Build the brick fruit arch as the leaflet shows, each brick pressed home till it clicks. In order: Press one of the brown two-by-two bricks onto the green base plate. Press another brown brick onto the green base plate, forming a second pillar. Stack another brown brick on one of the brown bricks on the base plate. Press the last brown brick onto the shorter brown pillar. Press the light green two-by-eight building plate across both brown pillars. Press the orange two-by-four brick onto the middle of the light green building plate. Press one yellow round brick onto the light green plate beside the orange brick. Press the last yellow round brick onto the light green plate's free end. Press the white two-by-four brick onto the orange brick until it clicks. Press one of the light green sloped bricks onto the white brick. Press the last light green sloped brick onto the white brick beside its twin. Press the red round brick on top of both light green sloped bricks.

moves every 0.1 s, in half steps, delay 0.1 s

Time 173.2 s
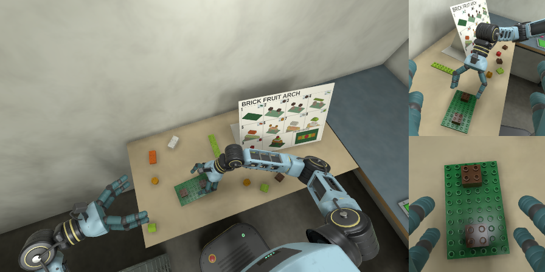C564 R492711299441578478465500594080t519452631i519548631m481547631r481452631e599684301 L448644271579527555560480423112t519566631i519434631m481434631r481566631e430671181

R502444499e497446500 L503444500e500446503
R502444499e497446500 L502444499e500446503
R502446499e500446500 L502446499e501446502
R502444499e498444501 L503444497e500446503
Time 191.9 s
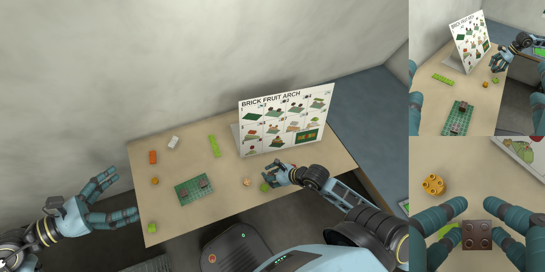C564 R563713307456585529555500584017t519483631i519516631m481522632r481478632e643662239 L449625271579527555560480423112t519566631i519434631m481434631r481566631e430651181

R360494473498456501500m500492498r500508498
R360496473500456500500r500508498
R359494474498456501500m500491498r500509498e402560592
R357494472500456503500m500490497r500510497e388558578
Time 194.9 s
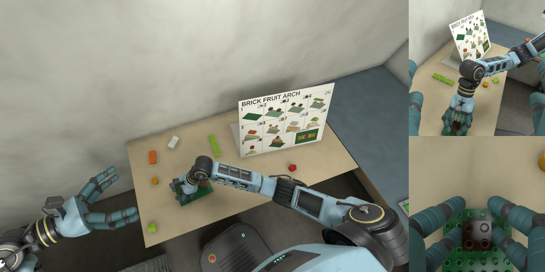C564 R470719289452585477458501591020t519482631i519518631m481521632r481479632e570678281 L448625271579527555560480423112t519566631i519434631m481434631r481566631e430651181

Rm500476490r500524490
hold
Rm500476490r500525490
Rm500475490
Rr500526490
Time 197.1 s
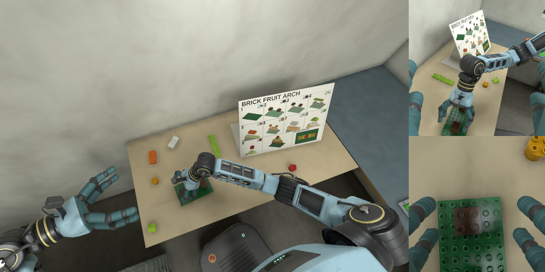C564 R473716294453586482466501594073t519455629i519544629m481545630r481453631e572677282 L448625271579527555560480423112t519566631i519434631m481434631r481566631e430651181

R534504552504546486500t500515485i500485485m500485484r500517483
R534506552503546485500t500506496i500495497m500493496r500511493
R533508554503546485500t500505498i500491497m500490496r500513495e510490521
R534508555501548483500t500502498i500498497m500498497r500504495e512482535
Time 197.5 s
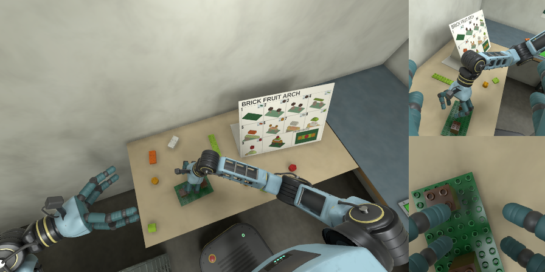C564 R478717303457590495490501600044t519470616i519530616m481530616r481469618e575678282 L448625271579527555560480423112t519566631i519434631m481434631r481566631e430651181

R535508557500548484500t500506496i500492495m500492496r500506497e510478539
R537508555500548484500t500500497i500501497m500501497r500499495e508476540
R537506555498546486500t500503498i500496498m500495497r500503498e503476534
R537508555497546484500t500498500i500503500m500503500r500498498e502472536
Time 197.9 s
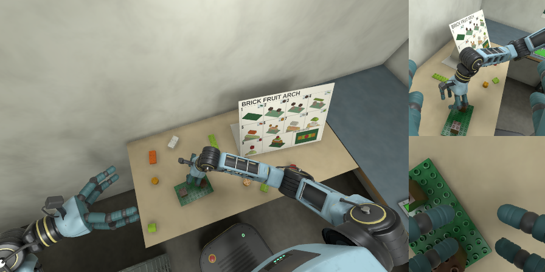C564 R485719314467594507521500598036t519474612i519525612m481525612r481474613e577674289 L448625271579527555560480423112t519566631i519434631m481434631r481566631e430651181

R537508555495548485500m500503500e498474531
R537508555495548485500t500498500i500503500
R537508555494548487500m500502500e491478523
R538508557494546487500e491476523
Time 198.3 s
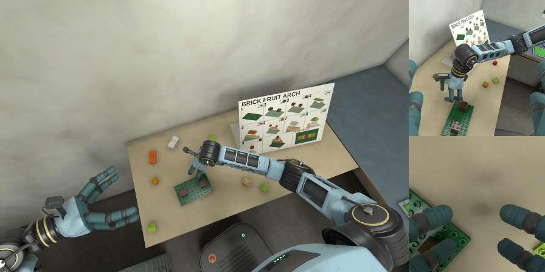C564 R490720322476596511543500590039t519472612i519527612m481527612r481473612e577671293 L448625271579527555560480423112t519566631i519434631m481434631r481566631e430651181

R538508557492546488500
R541508557491546487500
R540508555490548488500
R540508555490548488500
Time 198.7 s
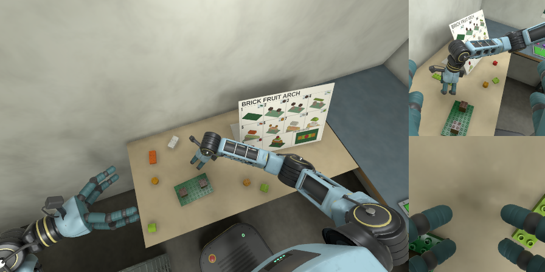C564 R496722331486598512565500576039t519472612i519527612m481528612r481472612e575668296 L448625271579527555560480423112t519566631i519434631m481434631r481566631e430651181

R541508554489548491500
R541508554489546491500
R543508556488546492500
R541510554488546492500
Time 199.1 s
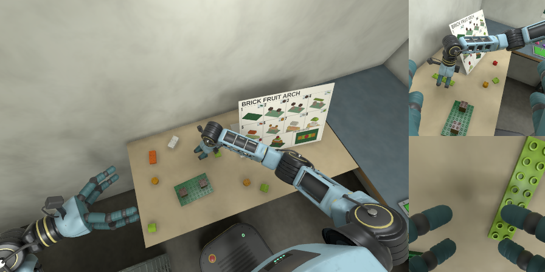C564 R502724340495600507583500555039t519472612i519527612m481528612r481472612e573665298 L448625271579527555560480423112t519566631i519434631m481434631r481566631e430651181

R540510550488544492500
R532514541490536495500
R525516526495526497500
R515512514496514498500
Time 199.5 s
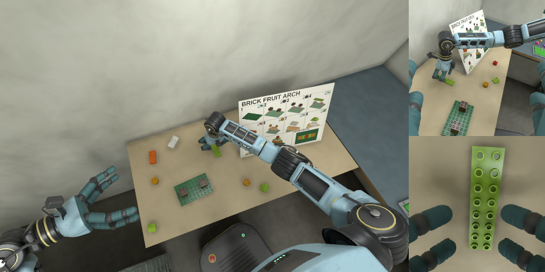C564 R508726349499600501594500534039t519472612i519527612m481528612r481472612e569661300 L448625271579527555560480423112t519566631i519434631m481434631r481566631e430651181

R508506506
R504500502500502500500
hold
hold
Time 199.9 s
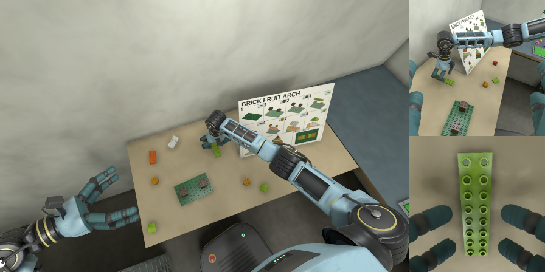C564 R509727350500600500595500530039t519472612i519527612m481528612r481472612e567659301 L448625271579527555560480423112t519566631i519434631m481434631r481566631e430651181

hold
R503520497
R502538496
R502544496
R503534497
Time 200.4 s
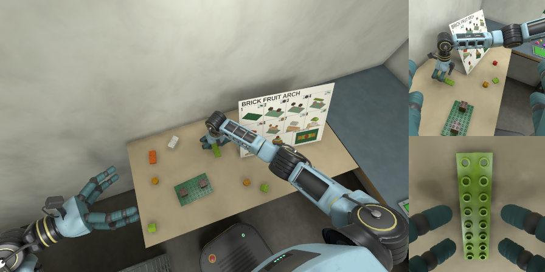C564 R509730350500600500595500530039t519472612i519527612m481528612r481472612e566659300 L448625271579527555560480423112t519566631i519434631m481434631r481566631e430651181

R503524497
R503516497
hold
hold
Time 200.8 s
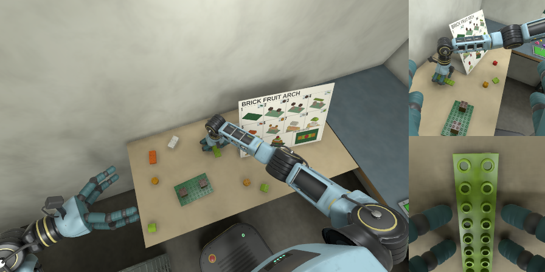C564 R509734350500600500595500530039t519472612i519528612m481528612r481473612e564659299 L448625271579527555560480423112t519566631i519434631m481434631r481566631e430651181

hold
hold
hold
Rt500503498i500497498m500497498r500503498
hold
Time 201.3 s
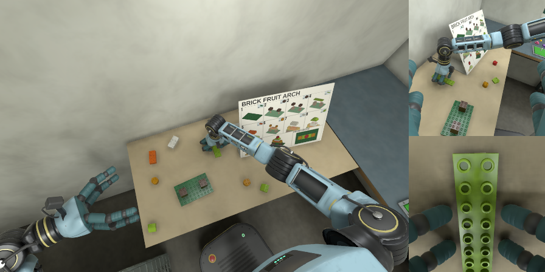C564 R509734350500600500595500530039t519472612i519528612m481528612r481472612e563658299 L448625271579527555560480423112t519566631i519434631m481434631r481566631e430651181

Rt500503498i500497498m500497498
Rt500503499i500497499m500497499r500504499
Rt500503499i500496499m500496499r500504499
Rt500504499m500496499
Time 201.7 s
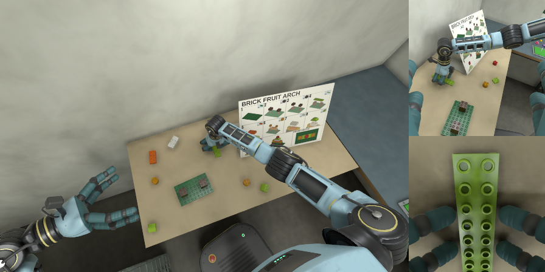C564 R509735350500600500595500530033t519476610i519525610m481525610r481475610e563659299 L448625271579527555560480423112t519566631i519434631m481434631r481566631e430651181

Rt500505500i500496500m500496500r500505500
Rt500505500i500495500m500495500r500505500
Rt500499500i500499500m500499500r500505500
Rt500501498i500497498m500497498r500502498
Rt500503498i500495497m500495497r500503497
hold
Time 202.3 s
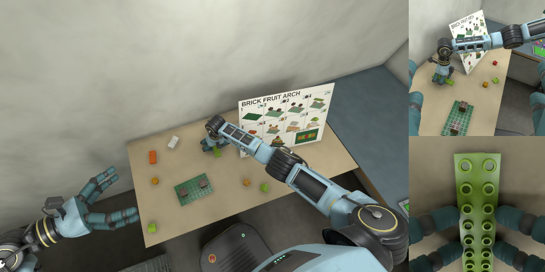C564 R509735350500600500595500530027t519479609i519522609m481522609r481479609e563659299 L448625271579527555560480423112t519566631i519434631m481434631r481566631e430651181

Ri500496498m500496498
hold
Rt500501499
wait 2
R503498497
R503496497
Rr500502500
R504496499
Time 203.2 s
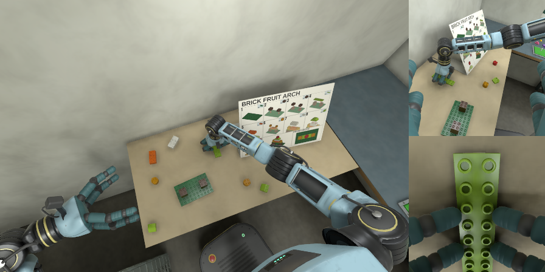C564 R509735350500600500595500530023t519481608i519520608m481520608r481481607e563659299 L448625271579527555560480423112t519566631i519434631m481434631r481566631e430651181

R504496499t500502500i500498500m500498500r500502500
R504492499m500498500
R503490497t500502500i500497499m500497499r500503499
R503484497t500503499i500496498m500496498r500504498
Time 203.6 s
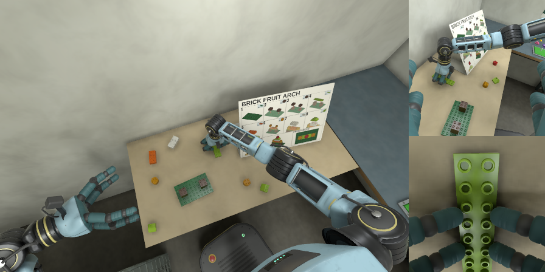C564 R509734350500600500595500530021t519482608i519518608m481518608r481482608e564659299 L448625271579527555560480423112t519566631i519434631m481434631r481566631e430651181

R503478497t500504499i500495498m500495498r500505498
R503470497t500504498i500494497m500494497r500506497
R502460496
R497458490500492500500t500505497i500493496m500493496r500507496
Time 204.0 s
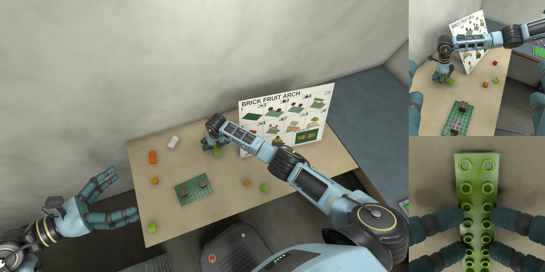C564 R509731350500600500595500530020t519482608i519519608m481518608r481482608e566659300 L448625271579527555560480423112t519566631i519434631m481434631r481566631e430651181

R491462481500480500500
R485470468500468500500
R480476459500458500500
R475480450498454501500
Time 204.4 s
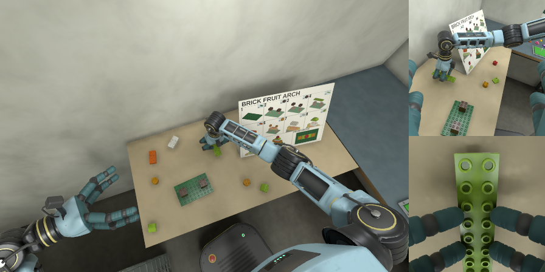C564 R508725347500600501592500538020t519482608i519519608m481518608r481482608e569660301 L448625271579527555560480423112t519566631i519434631m481434631r481566631e430651181

R473484447498450501500
R474486446498450501500
R474488446500450500500
R474490443500450500500
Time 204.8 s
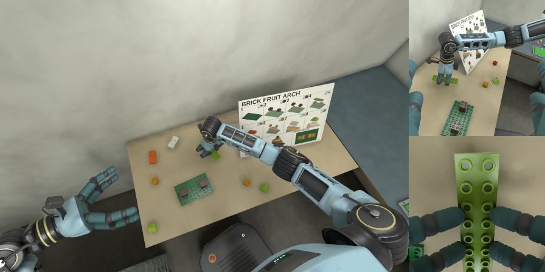C564 R503722339500600500579500562020t519482608i519519608m481518608r481482608e570661300 L448625271579527555560480423112t519566631i519434631m481434631r481566631e430651181

R474490443500450500500
R474492443500450500500
R474492443499452498500
R474492443497452500500
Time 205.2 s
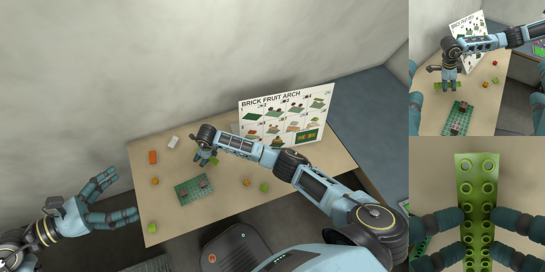C564 R499721330500600501558499581020t519482608i519519608m481518608r481482608e570662299 L448625271579527555560480423112t519566631i519434631m481434631r481566631e430651181

R476490441498450501500
R476490441498450501500
R479492442500450500500
R477492443500450500500
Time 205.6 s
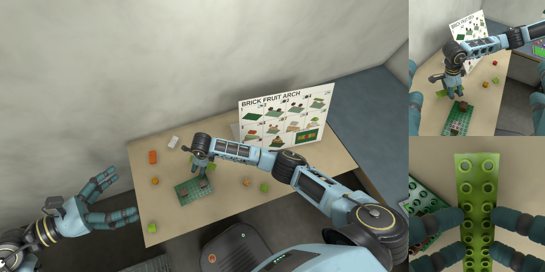C564 R494720319500600500530500595020t519482608i519519608m481518608r481482608e568663298 L448625271579527555560480423112t519566631i519434631m481434631r481566631e430651181

R479492442500450500500
R479492442498450501500
R480492440498452501500e482504489
R480492440500452500500
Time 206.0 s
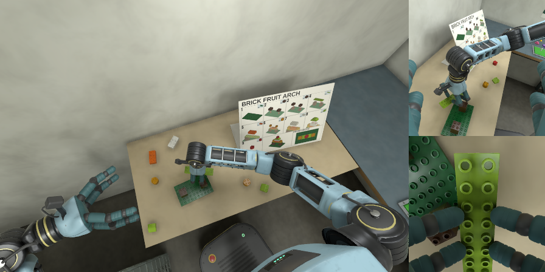C564 R490719311500600501505499600020t519482608i519519608m481518608r481482608e566662298 L448625271579527555560480423112t519566631i519434631m481434631r481566631e430651181

R480494440500452500500
R482494442500452500500
R481496445499452498500
R486504454499460498500
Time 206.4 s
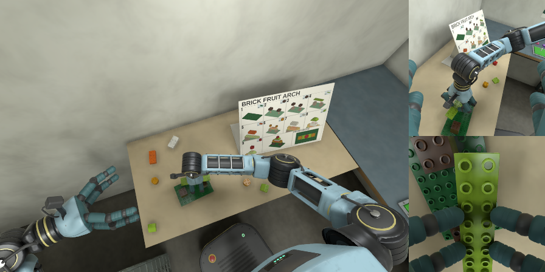C564 R487718301500600501478499597020t519482608i519519608m481518608r481482608e564663296 L448625271579527555560480423112t519566631i519434631m481434631r481566631e430651181

R491516468498472501500
R497520481498484501500
R501516492
hold
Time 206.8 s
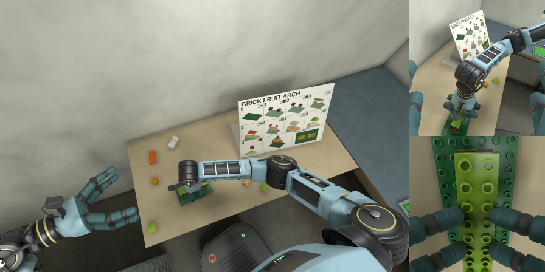C564 R485719295500600500460500592020t519482608i519519608m481518608r481482608e561663295 L448625271579527555560480423112t519566631i519434631m481434631r481566631e430651181

hold
hold
hold
R503502500500498500500
R503504503
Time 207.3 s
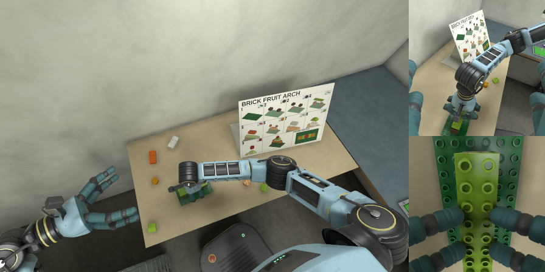C564 R484721295500600500459500591020t519482608i519519608m481518608r481482608e561663294 L448625271579527555560480423112t519566631i519434631m481434631r481566631e430651181

R503508503
R501510502
R503512500
R502514499501498502500
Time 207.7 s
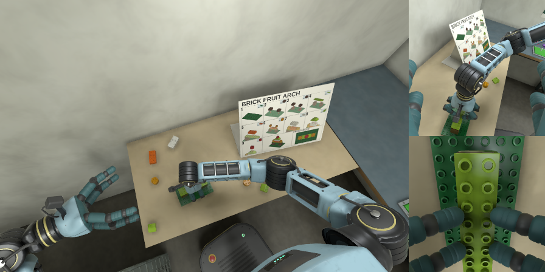C564 R484722295500600500458500591020t519482608i519519608m481518608r481482608e561663294 L448625271579527555560480423112t519566631i519434631m481434631r481566631e430651181

R502522499
R502532499
R503532500
R503526500499500498500
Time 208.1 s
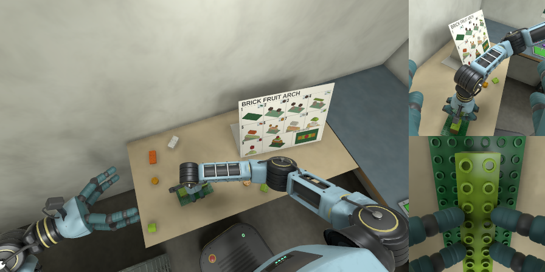C564 R484723295499600501457499590020t519483607i519519608m481519607r481482607e561663294 L449625270579527555560481422112t519566631i519434631m481434631r481566631e430651181

R503514500t500502500i500495499m500495499r500504500
R503504500
R503502500
Ri500497500m500497500r500502500
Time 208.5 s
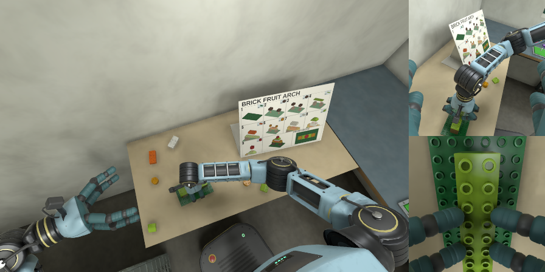C564 R484723295500600500457500590020t519482607i519519608m481518607r481482607e561663294 L448625271579527555560480423112t519566631i519434631m481434631r481566631e430651181

hold
hold
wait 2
Rt500500502i500499502m500499502r500501502
Rt500490513i500509513m500509513r500491513
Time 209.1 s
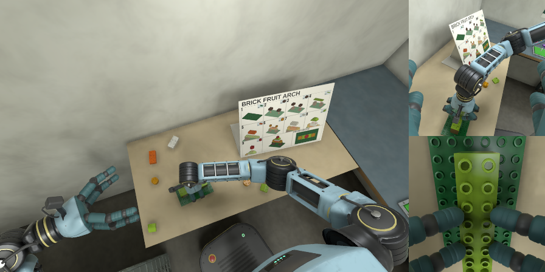C564 R484723295500600500457500590020t519482608i519518608m481518608r481482608e561663294 L448625271579527555560480423112t519566631i519434631m481434631r481566631e430651181

Rt500474522i500528523m500528523r500472523
Rt500457521i500541522m500541522r500459522
Rt500462511i500537513m500537513r500463513
Ri500523504m500523504r500477504
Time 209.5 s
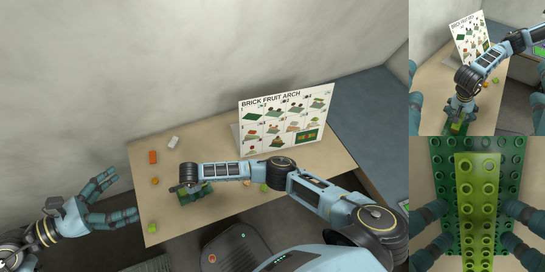C564 R484724295500600500457500590064t519459629i519539628m481539628r481462628e561663294 L448625271579527555560480423112t519566631i519434631m481434631r481566631e430651181

hold
Rt500496500i500507499m500508499r500492499
Rt500498500i500505499m500505499
R503490500t500512500i500490499m500490499r500511499e497502497
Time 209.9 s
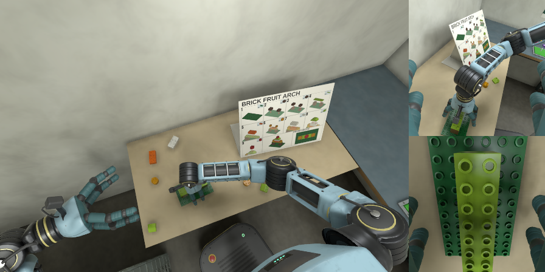C564 R484724295500600500457500590111t519435631i519562632m481562632r481438632e561663294 L448625271579527555560480423112t519566631i519434631m481434631r481566631e430651181

R503474500t500512500i500489500m500489500r500512500
R513456500498500504500t500511500m500489500
R528444502496502511500t500510499i500490499m500489499r500511499
R546438505493504519500t500511500i500490500m500489500r500511500
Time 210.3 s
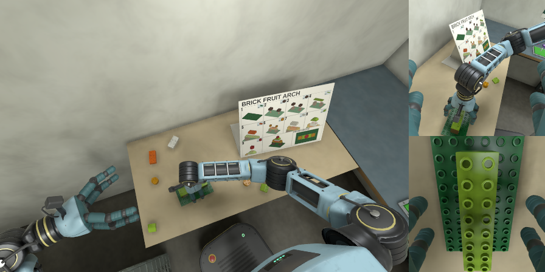C564 R485721295499600500457500590093t519446631i519554632m481554631r481447631e562663294 L448625271579527555560480423112t519566631i519434631m481434631r481566631e430651181

R560434509488506529500t500511500i500490500m500489500r500511500
R570432511485508534500t500512500i500489500m500488500r500512500e620514523
R576432511483510538500t500505500i500490500m500496500r500505500e631514514
R579432512481510540500t500505500i500496500m500496500r500505500
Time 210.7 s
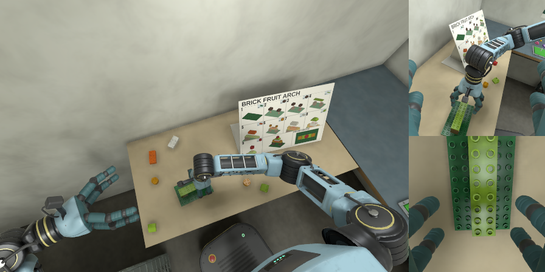C564 R494709296483598493461499592066t519460631i519542632m481541631r481460631e582665300 L448625271579527555560480423112t519566631i519434631m481434631r481566631e430651181

R580434510483510541500i500496500m500497500r500503500
R580436510484508540500t500504500i500496500m500494500r500506500
R576440508486508539500t500501500i500498500m500497500r500502500
R567448508487508535500t500504499i500494499m500494499r500506499
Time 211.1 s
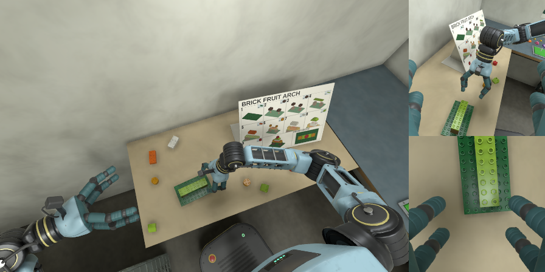C564 R504699298463592487465499594059t519463631i519538632m481538631r481463631e600665300 L448625271579527555560480423112t519566631i519434631m481434631r481566631e430651181

R553458507491506529500t500499500i500500499m500501500r500499500
R537472503493504519500t500499500m500501500
R521484503496502511500i500502500
hold
